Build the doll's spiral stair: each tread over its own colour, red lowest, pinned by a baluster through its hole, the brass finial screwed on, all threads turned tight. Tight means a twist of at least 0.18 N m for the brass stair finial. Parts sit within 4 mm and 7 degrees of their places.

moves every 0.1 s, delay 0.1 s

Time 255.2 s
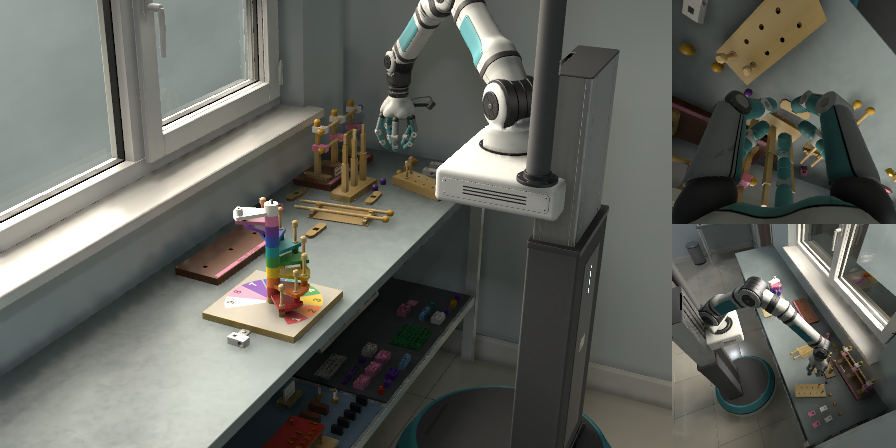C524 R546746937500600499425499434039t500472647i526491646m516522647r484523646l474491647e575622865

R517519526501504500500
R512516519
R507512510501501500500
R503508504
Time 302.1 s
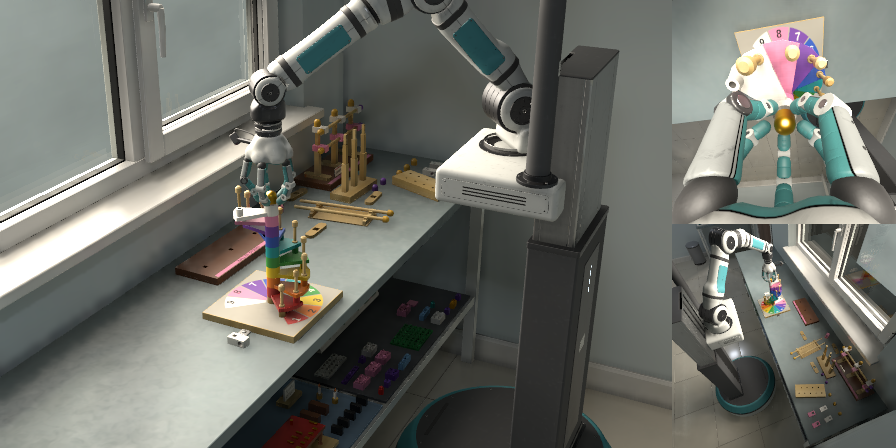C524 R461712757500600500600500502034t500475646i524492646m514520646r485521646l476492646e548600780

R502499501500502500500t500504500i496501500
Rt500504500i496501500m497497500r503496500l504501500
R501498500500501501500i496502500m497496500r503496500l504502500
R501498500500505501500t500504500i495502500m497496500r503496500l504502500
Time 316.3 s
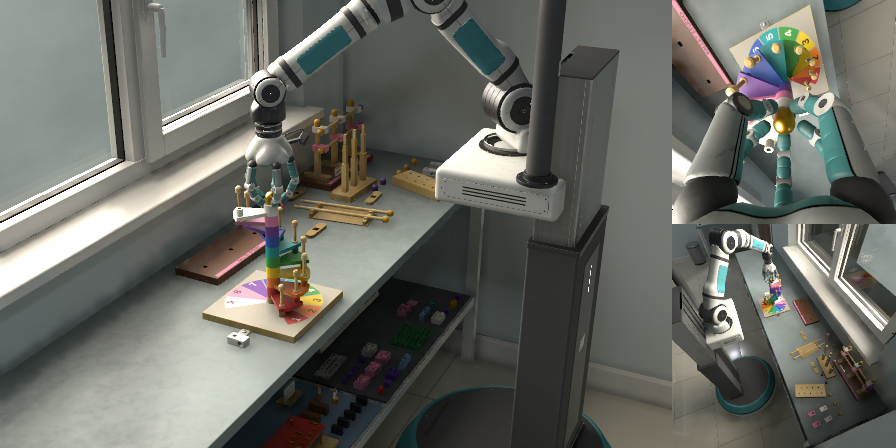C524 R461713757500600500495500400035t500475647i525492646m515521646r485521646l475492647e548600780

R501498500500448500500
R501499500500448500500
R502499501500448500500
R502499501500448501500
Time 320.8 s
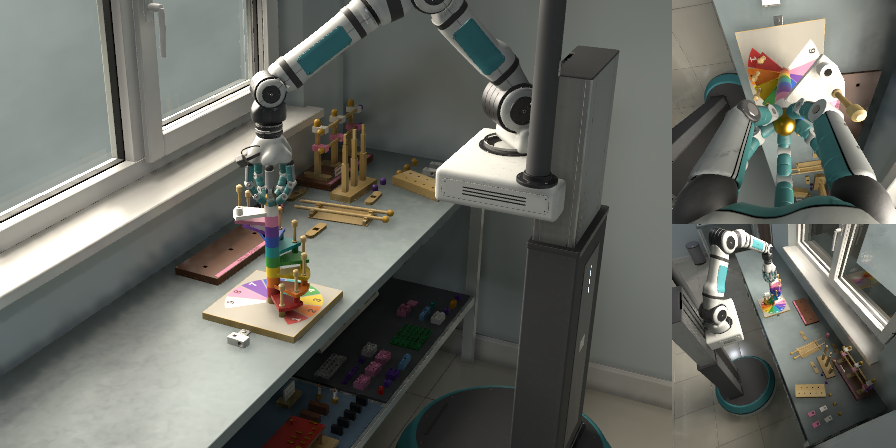C524 R462713757500600500516500599021t500483647i517495646m512516647r489515646l483495647e547600780

R501498501501552500500
R501498501501552500500
R502498501500552500500
R502498501500537501500
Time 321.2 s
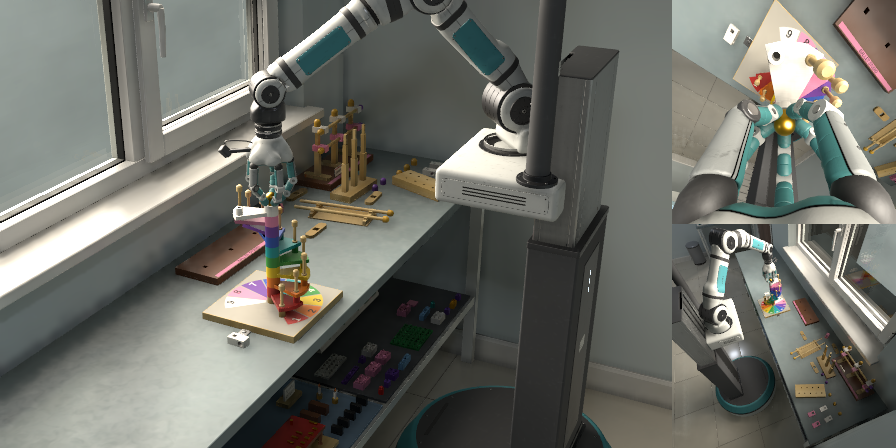C524 R461713757500600500581500559021t500483647i517495646m512516647r489516646l483495647e547600780

R502498501500516500500
hold
hold
Rt500507496i491502495m493492495r504493496l509503495
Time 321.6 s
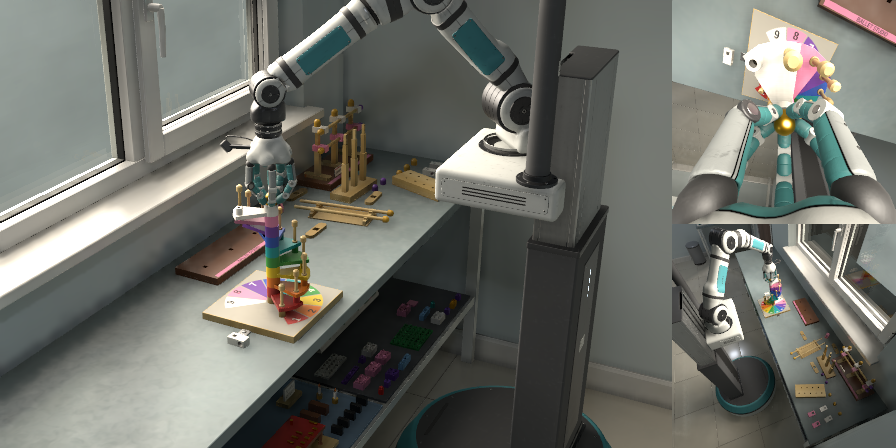C524 R461713757500600500589500546021t500483647i517495646m512516647r489516646l483495647e547600780

Rt500502499i498500499m498498499r501498499l502501499
Rt500499500i501500500m500501500r500501500l499500500
R502499500500496500500r500501500
R502499500500478500500i501500500m500501500r500501500
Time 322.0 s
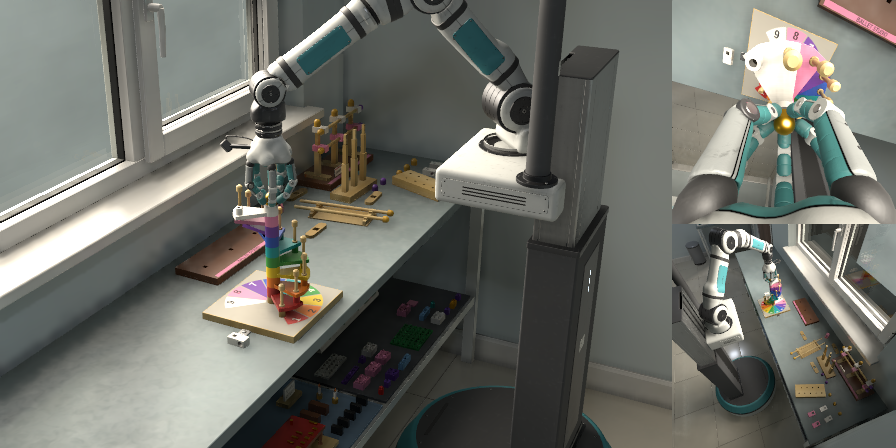C524 R461713757500600500588500548024t500481648i519494647m513517647r488517646l481494647e547600780

R502499501500458500500t500499500m501501500r499501500l499500500
R501499501500450500500t500497499i503498499m503503499r498503499l497499499
R501499500500448500500t500492499i506497499m504505500r496505500l494498499
R502499500500448500500t500492499i505498500m502503500l495498500
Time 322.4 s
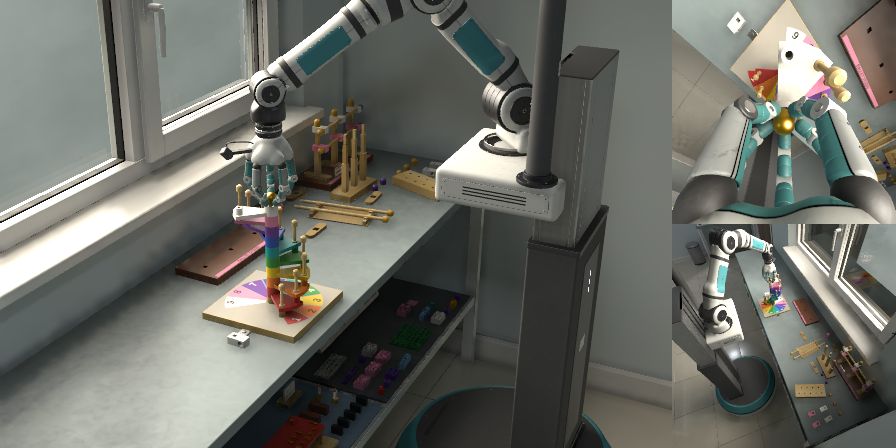C524 R461713757500600500536500593031t500477647i522493646m514520646r486519646l479493646e547600780

R502499500500448500500t500496500
R501499501500448500500r499500500l499500500
R501499501500448500500t500501500r500499500
R501499501499448500500t500501500r501499500
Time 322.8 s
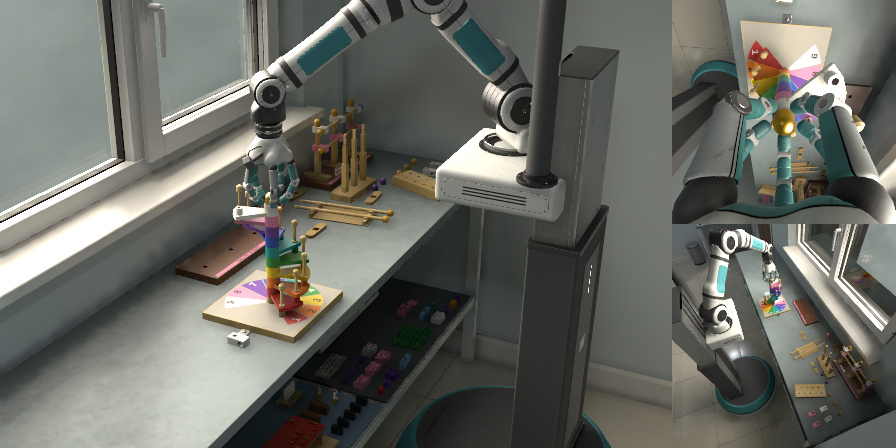C524 R461713757500600501460500591037t500473647i525492646m515521647r484522646l476492646e547600780

R501499500499448500500
R501498500500448500500
R502498500500448500500
R502499501500449500500
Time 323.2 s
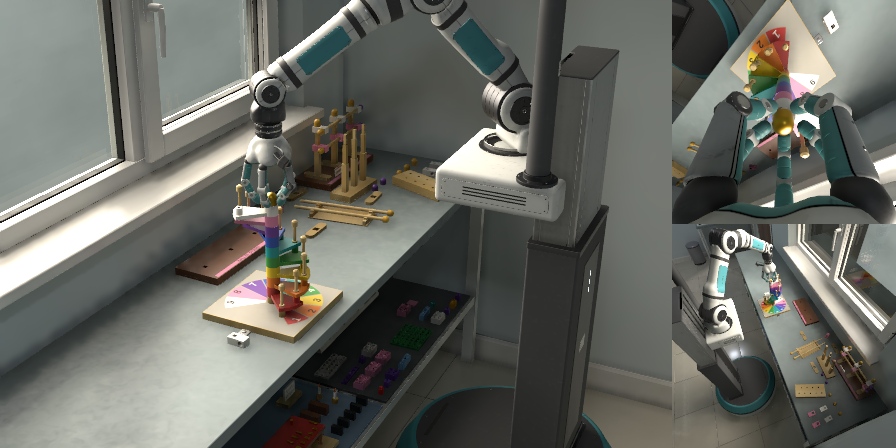C524 R461713757500600500407500536036t500474647i525492646m515521647r485521646l476492646e547600780

R501499501500449500500
R501499500500448500500
R502499500500448500500
R502499501500448500500
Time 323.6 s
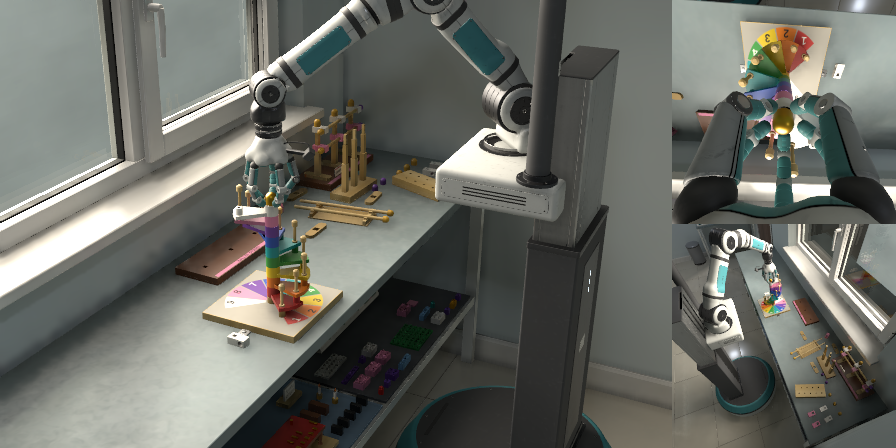C524 R461713757500600500408500460036t500474647i525492646m515521647r485521646l476492646e547600780

R501499501500448500500
R501499500500448500500
R502499500500448500500
R502498500500448500500
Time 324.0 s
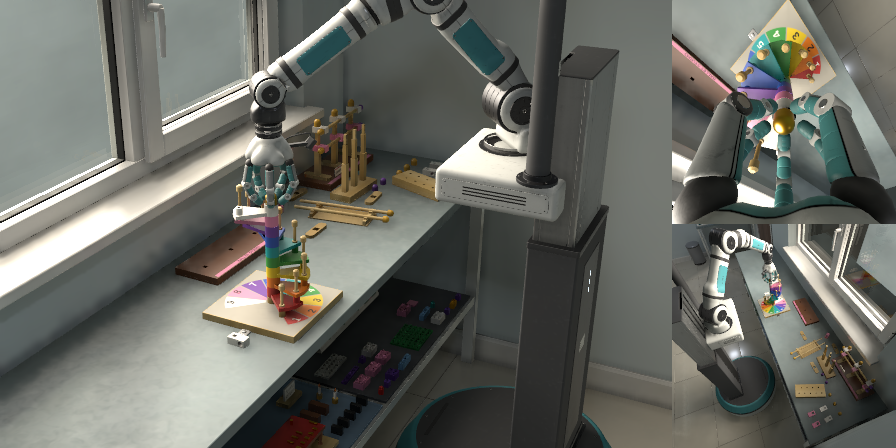C524 R461713757500600500464500407036t500474647i525492646m515521647r485521646l476492646e547600780

R501498501500448500500
R501499501500448500500
R501499501500448500500
R502499500500448500500
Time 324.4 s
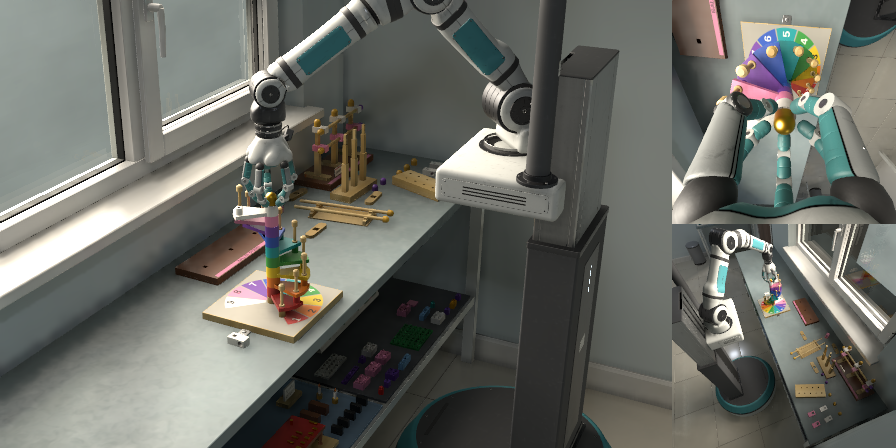C524 R461713757500600500541500409036t500474647i525492646m515521647r485521646l476492646e547600780

R502499500500452500500
R502499500500470500500
hold
hold
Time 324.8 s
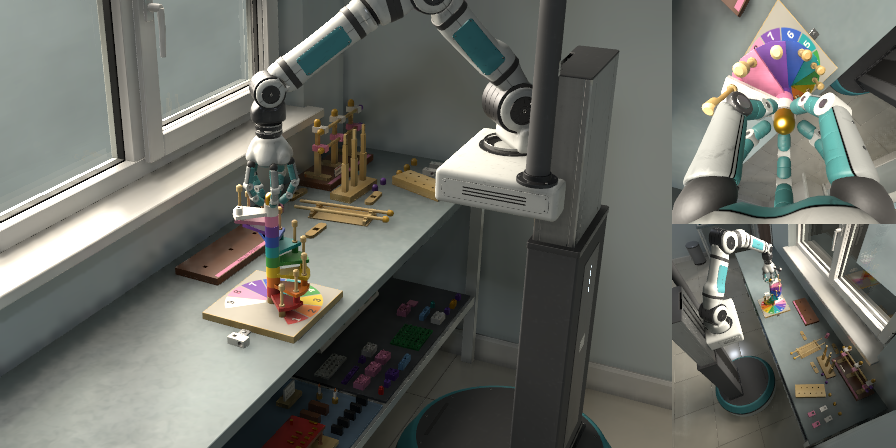C524 R462713757500600501577500436036t500474647i525492646m515521647r485521646l476492646e547600780

hold
Rt500504500i497501500m498497500r501498500l503501500
Rt500505500i496502500m497496500r502497500l504501500
R501499501499501500500t500505500i495502500m497496500r502497500l504501500
Rt500505500i495502500m497495500r502496500l504501500
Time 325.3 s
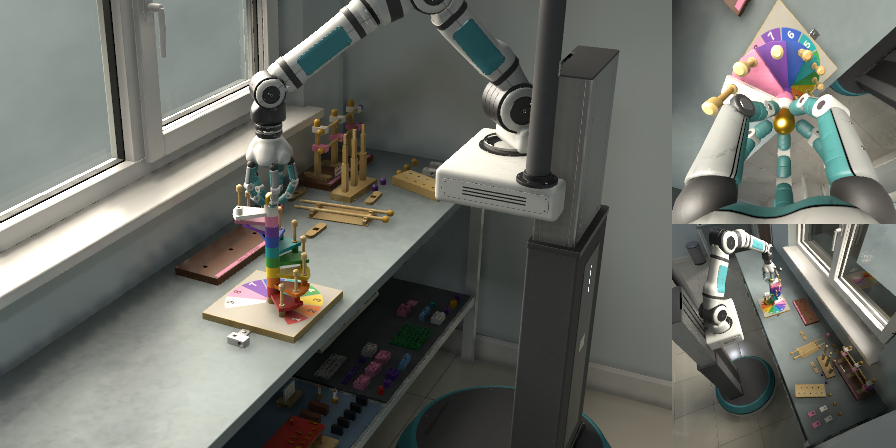C524 R462713757500600500577500436028t500479647i521493647m513518647r487519646l479493646e547600780

R501498501500502500500t500505500i495501500m497495500r502496500l504501500
R501498500500505500500t500505500i495501500m496495500r503496500l505501500
R502499500500522501500t500500499i500500499m499499499r502498500l505501500
R502499500500541501500t500505497i493502496m495494496r503496497l505502497
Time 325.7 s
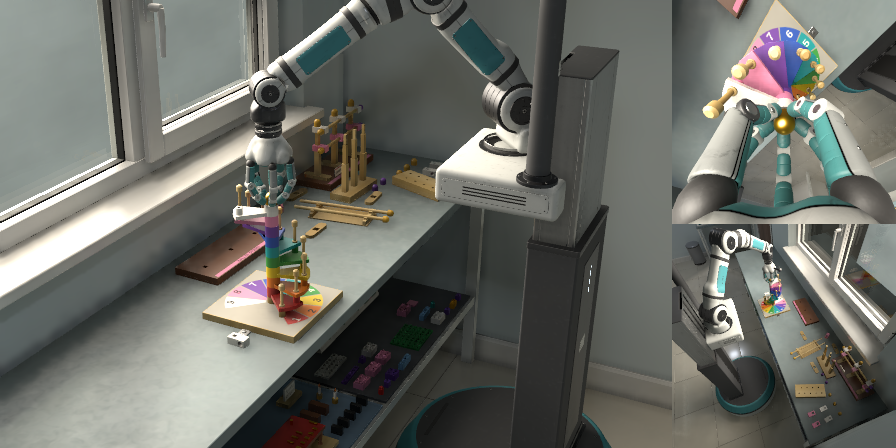C524 R461713757500600500566500425023t500481648i519493648m512515648r488516647l482494647e548600780

R501499500500550500500t500513493i483506490m488485489r509487491l515504491
R501499500500552500500t500518490i476509486m484480485r512482487l523506485
R501498500500552500500t500519489i475510484m482479483r513480486l525505484
R501498500500552500500t500521488i473510482m481477481r514479484l527505482
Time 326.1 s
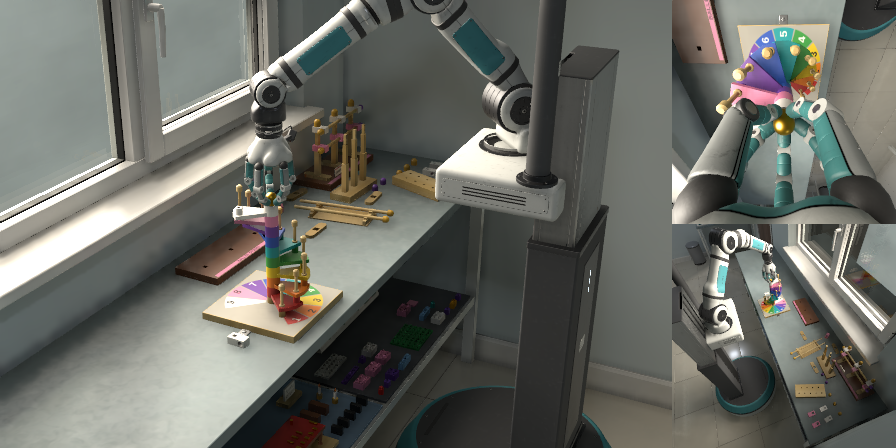C524 R462713757500600500495500400019t500482646i517494646m511513647r490514646l482496646e547600780

R501498500500552500500t500516492i480508488m485484487r510485490l521503488
R501498500500552501500t500518489i477508485m483482484r512483487l524503485
R501498500500552501500t500520488i474509483m481479482r513480485l526503483
R501498500500552500500t500522486i472510480m480477479r515478482l529504480
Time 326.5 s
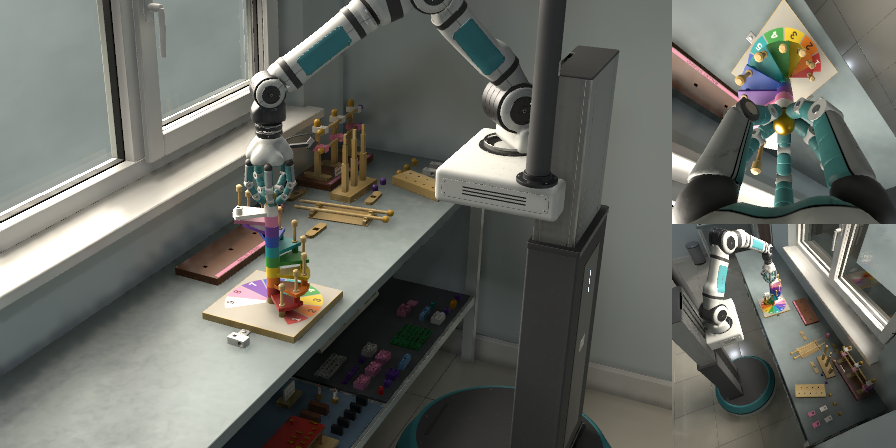C524 R462713757500600501426500432019t500483647i517494646m512513647r490514646l482496646e547600780

R501498500500552500500
R501498500500552501500m479478480r514478483l529503481
R501498500500552501500m478479480l529501480
R501498500500550501500
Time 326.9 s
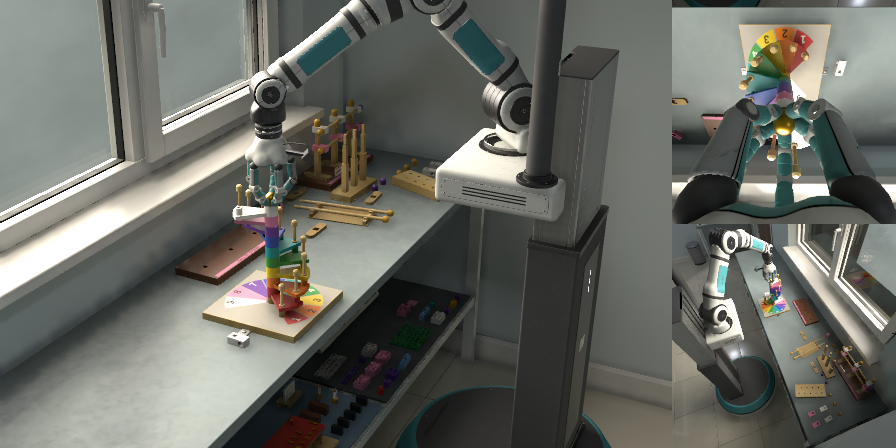C524 R462713757500600501400500503019t500483647i517493646m513512647r491515645l482497646e547600780

R501498500500538501500i473513480r512477483l530500480
R501498499499525501500m475481480r510476484l530499481
R501498499499519500500
R501498499500518500500i474515480m473482479r508475483l530498480
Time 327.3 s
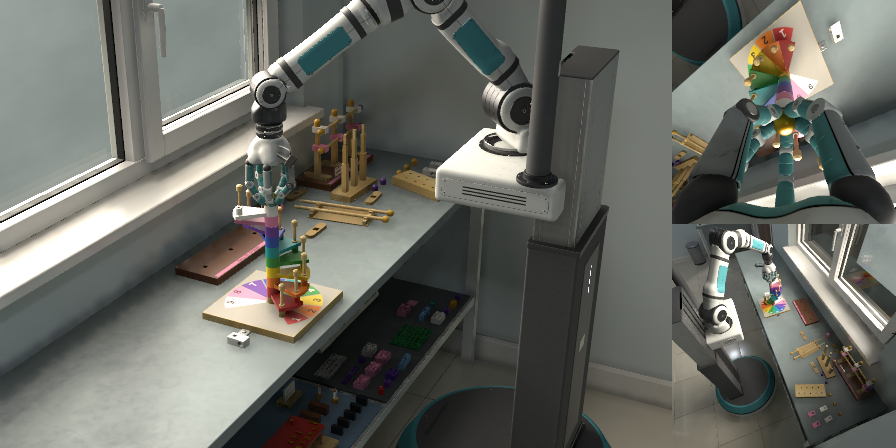C524 R462713757501600500411501545019t500483646i516492646m515511647r493516645l484494645e547600780

R500498500500519501500i475516481r507474483l527502482
R501499500500494500500
Rt501522487m472483479r507473483
Rt501521487r509474482l526505482
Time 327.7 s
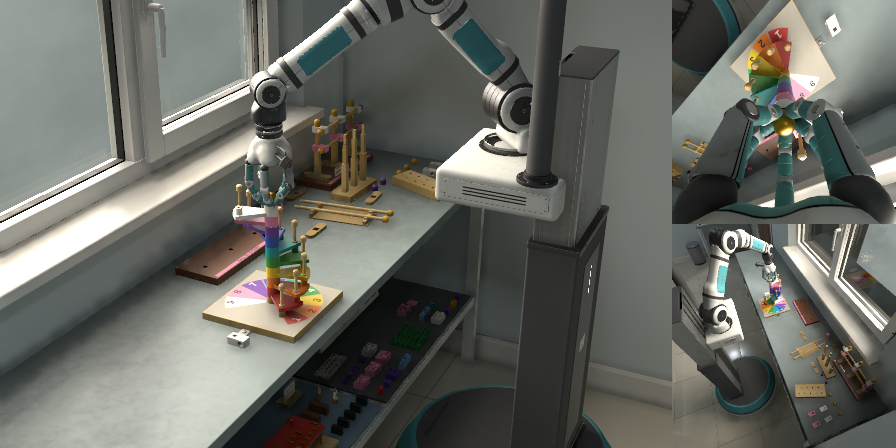C524 R462713757501600500411501545019t500483646i516494646m511513647r490515646l485491646e547600780

R502499501t501521487l526508481
hold
Rt500512493i485508491m487487490r507485491l515505491
Rt500501499i498501499m498499499r501498499l502500499
Rt500499500i501500500m500501500r499500500l500499500
R501498502r499500500l500499500
R501497502500501501500t500500499i500500499m499500499l500500499
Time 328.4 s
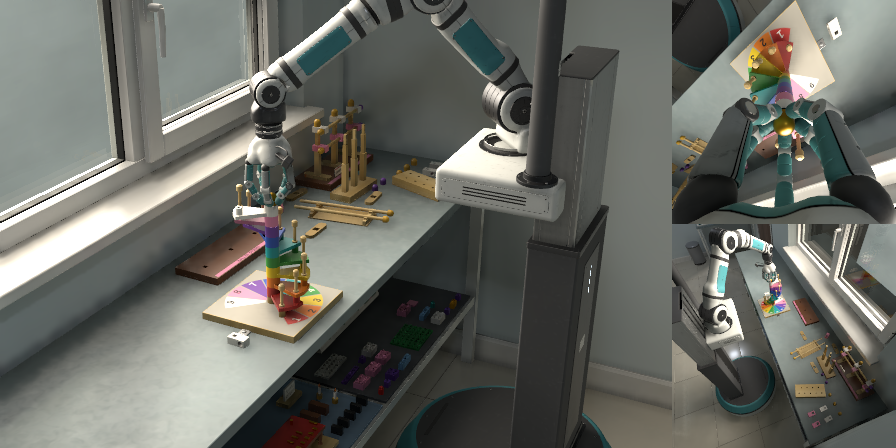C524 R462713757501600500411501546023t500481647i518493647m513514647r489517646l483490646e547600780

Rt500499499i500500499m499501499r499500499l499500499
Rt500496499i503500499m501504499r498503499l496499499
Rt500493500i505499499m502507499r496505500l492500500
Ri506499499l493501501
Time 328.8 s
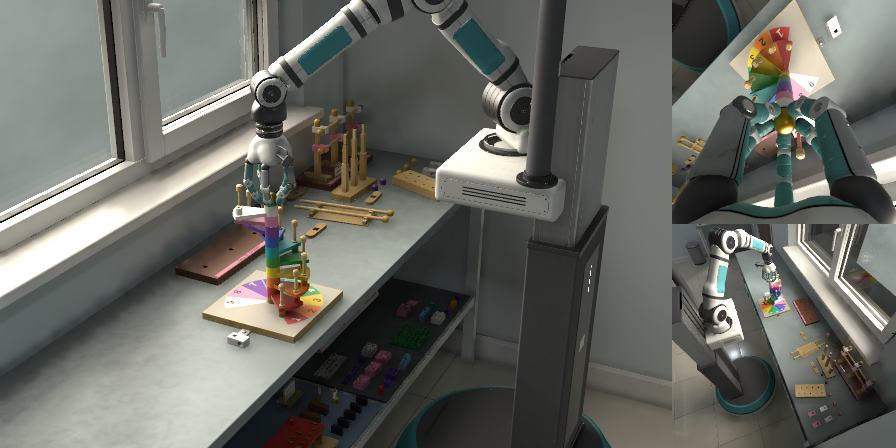C524 R462713757500600500411500546028t500478646i521493646m514517646r487517645l481490645e548599780

Rt500498500i503499500m501503500r498502501l496502501
Ri501500501
Rt500503500i499501501m499498500r501499500l501502500
Rt500504500i497501500m498497500r503497500l503502500
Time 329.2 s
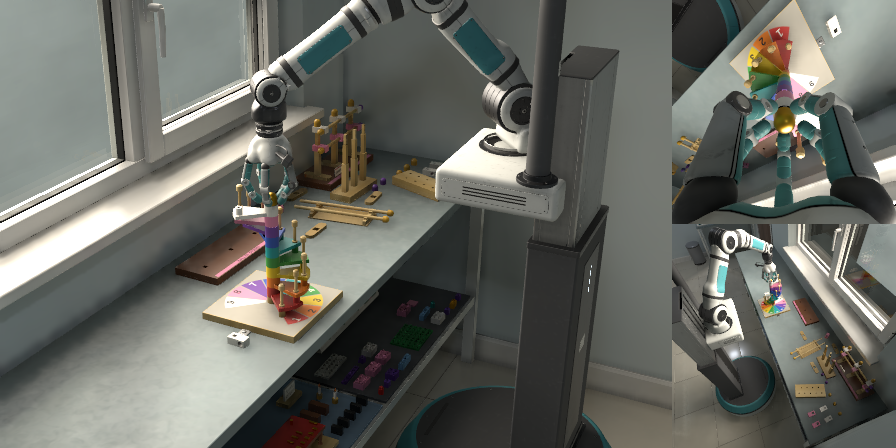C524 R462712757500600500411500546035t500475646i524492646m515521646r485520646l476492646e548599780

Rt500504500i496501500m498497500r503497500
Rt500504500i496501500m498497500r502497500l504501500
R502499500500501500500t500504500i496501500m497497500r502496500l504501500
Rt500504500i496501500m497497500r502496500
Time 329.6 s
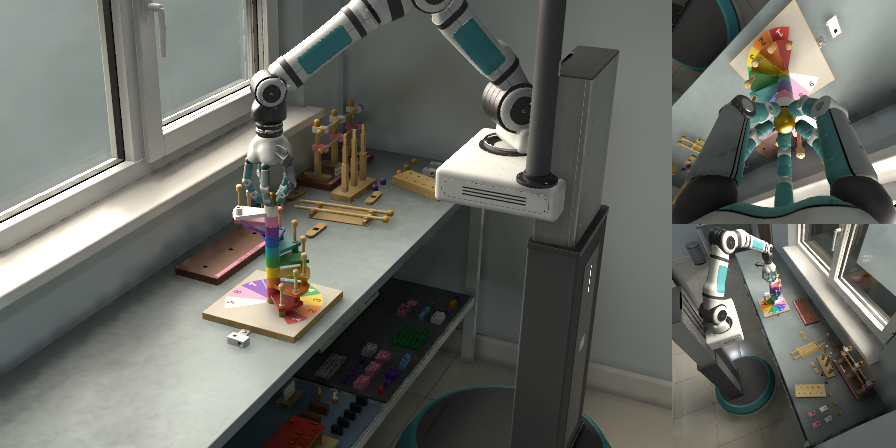C524 R462713757500600500412500547026t500480646i520493647m513517646r488517646l480493646e548599780

R501499501500502500500t500499500i495501500m497496500r503496500l504501500
R501499501500504500500i500500499m501500500r501500500l504501500
R502499501499505500500t500504498i495502497m497496497r503496497l503501498
R502499501500506500500t500514493i483506490m490486490r510486490l515505490
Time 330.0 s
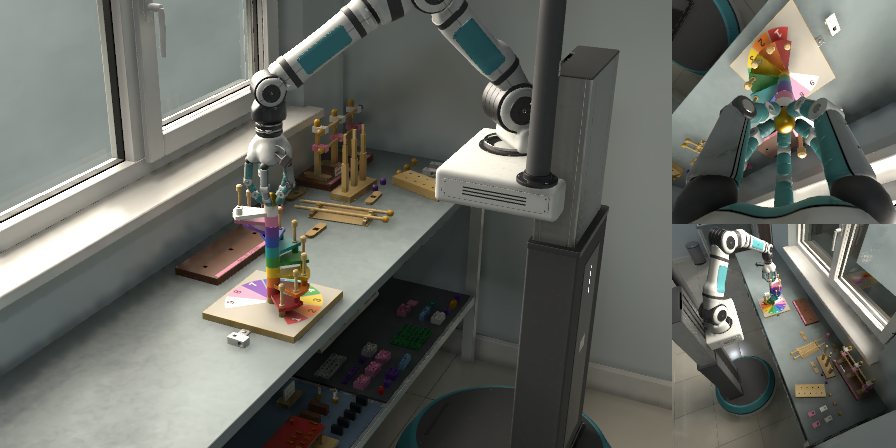C524 R462713757500600500414500551024t500480646i519493647m512516647r489515647l482494647e548599780

R501499500500506500500t500518490i476508485m485480485r514480485l521507485
R501498500500505500500t500517490i476509484m485480485l521507486
R501498501500506500500t500517491i477509485
R501498500500506500500t500519489i474510482m484478483r514478483l523507484
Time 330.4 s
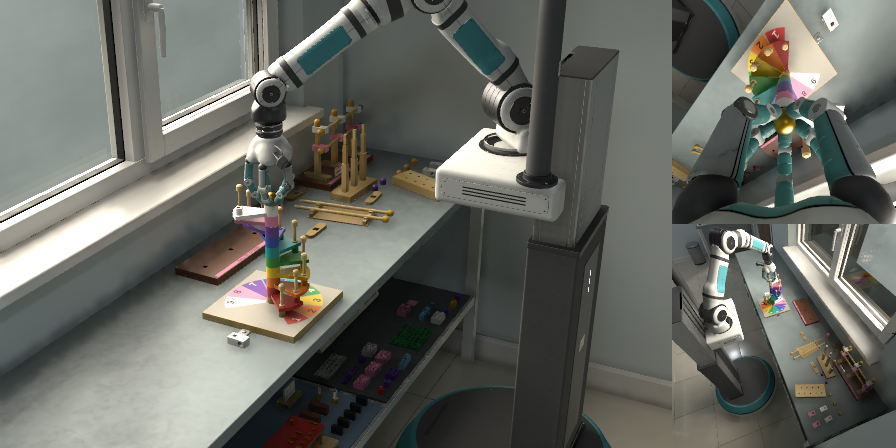C524 R462713757500600500419500559020t500482646i518493646m512515646r491514645l484495645e548599780

R501498500500506501500t500521487i471511479m482476480r515476480l526507482
R501498500500506501500t500522487i470512478m481475479r515474479l527507481
R501498500500506500500l527506481
R501497500500506500500m480476479l526505482
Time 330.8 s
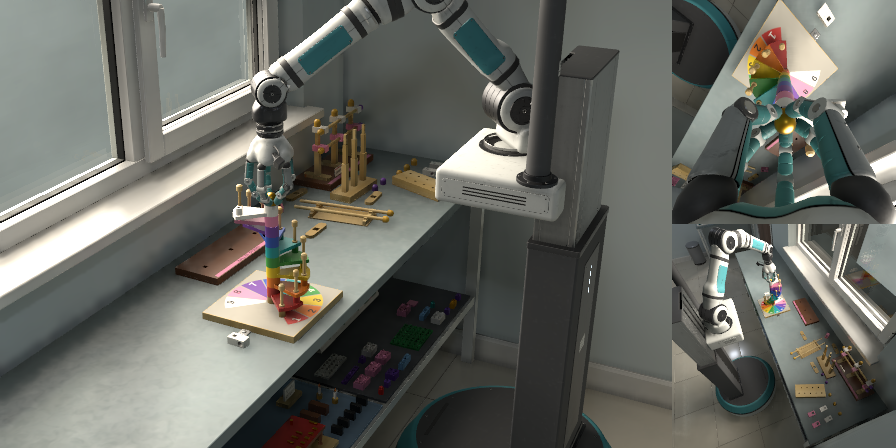C524 R462713757500600500424500565019t500482646i517492646m512514646r493515645l484496645e548599780

R501497500500506500500
R501498500500506500500t500522486i471514478r513473480l526504482
R500498500500506500500
R500497500500505500500
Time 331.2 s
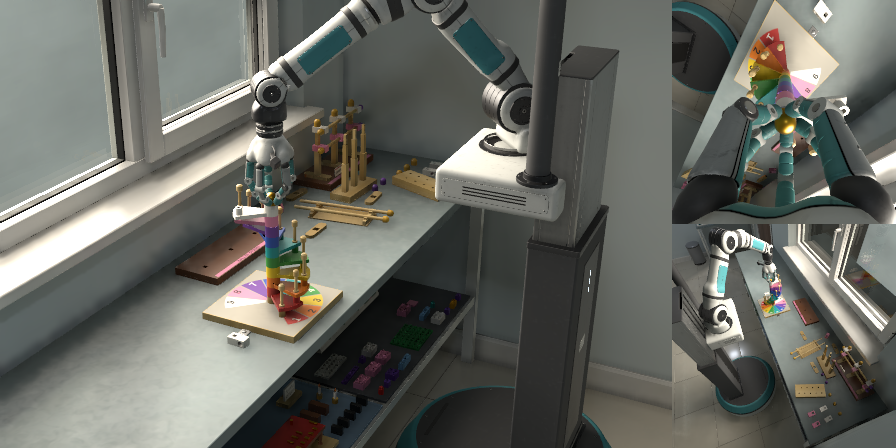C524 R462713757500600499429501571019t500482646i517492646m513514646r493515645l484497645e548599780

Ri471515478m478477479r511472480l526502483
R500498500501503501500
R500498500501503501500i471516477m478478479l526501482
R500497500500503500500
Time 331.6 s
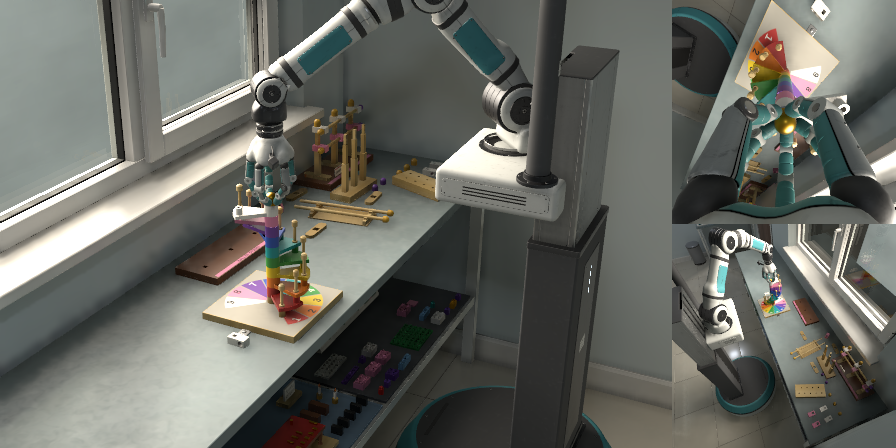C524 R462713757500600500431500573019t500482646i517492646m513514646r493515645l484497645e548599780

R500497500500504500500
R500498500500506501500i472518477m477478479r510471480l527500483
R500498500500507501500
R500497500500507500500
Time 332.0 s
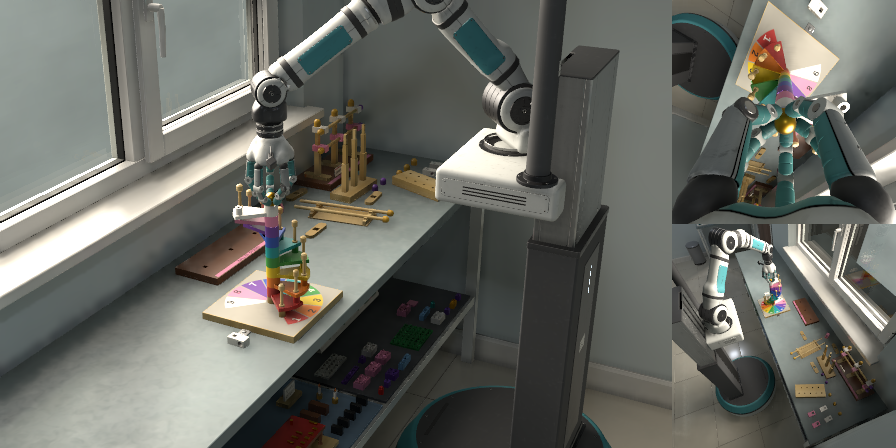C524 R462713757500600499436500577019t500482646i517492646m513514646r493515645l485496645e548599780

R500498500500507500500t501522486r509471479l527499482
R500498500500507500500
R500497500500507500500
R500498500500507501500t501523486i472519477m477479479r509470479
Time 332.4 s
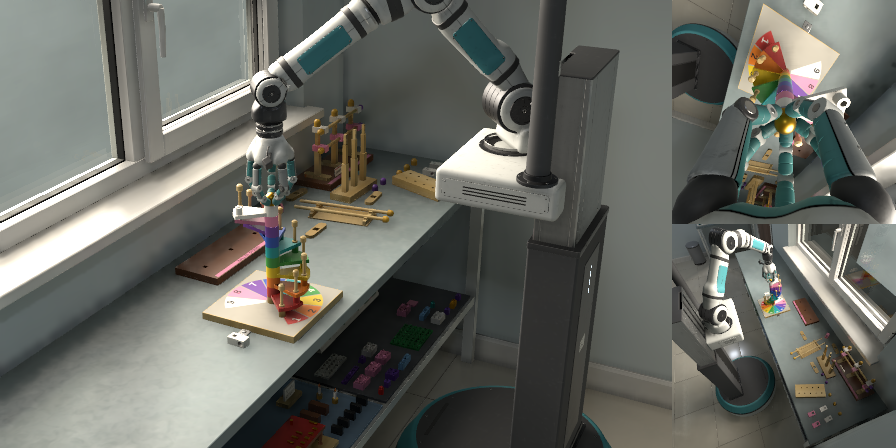C524 R462713757501600499443501582019t500482646i517492646m512514646r493515645l485496645e548600780

R500498500501507501500
hold
R500498500500504500500t501523485i472520476r508470479l527498482
R500497501500504500500
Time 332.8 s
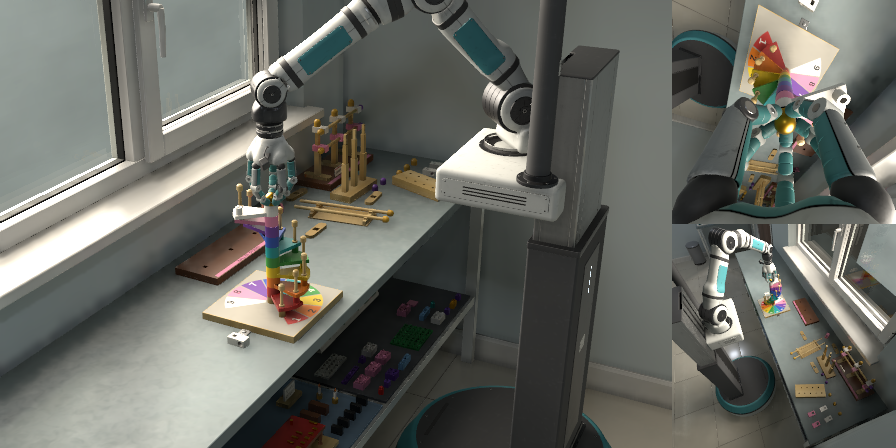C524 R462713757500600500447500585019t500482646i517493646m512514646r493515645l485496645e548599780

R500497501500504500500
R500498500500504501500
R500498500500504501500t501523485m477479479r507469479l526501483
R500497501500504500500
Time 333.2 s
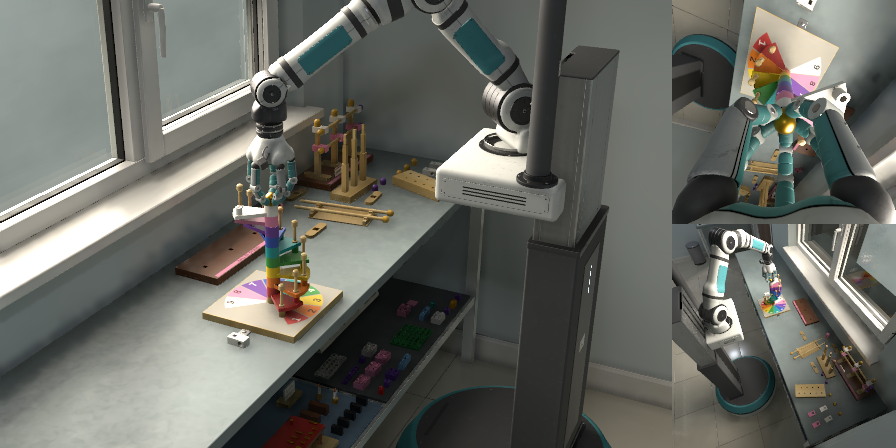C524 R462713757500600499450500587019t500482646i517496646m508516645r489512645l486490645e548599780

R501497501t501523485i472516477m482476480r512473479l524508483
R502497501500503500500t501523485m484476480r513473479l524510482
R502497501500504501500
Rt501523485i472515477l524510482
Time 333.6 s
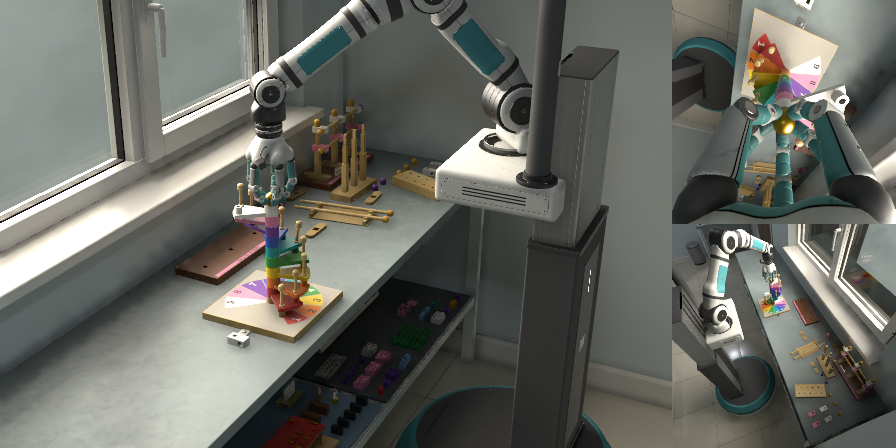C524 R462713757500600500452500588019t500483646i517496645m508516645r489513646l485491645e548600780

R501497501500504500500
R501497501500506500500t501522485m484475480r513473479l524511482
R501497501500507500500
R501497501500507500500t501523485i472515477m484475480l524512482
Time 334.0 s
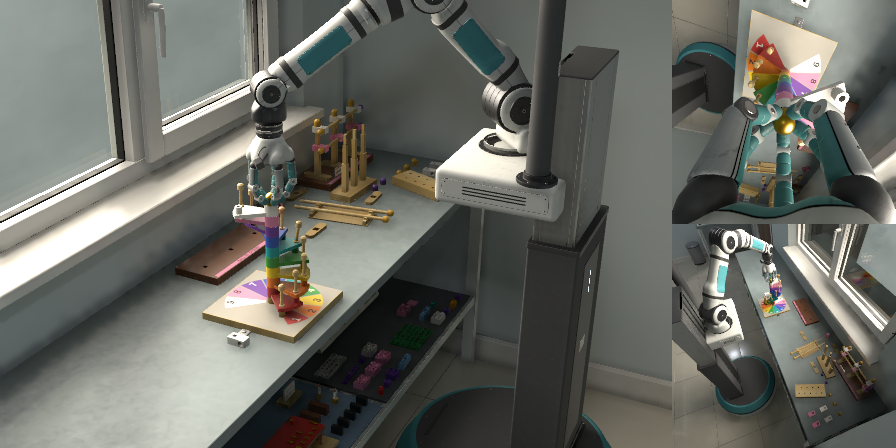C524 R462713757500600500458500591019t500483645i517495646m509516646r490514646l485492645e548599780

R501497501500506500500
R501497501500505501500
Rt501522486i472515477r511471479l523512483
R501497501500503500500
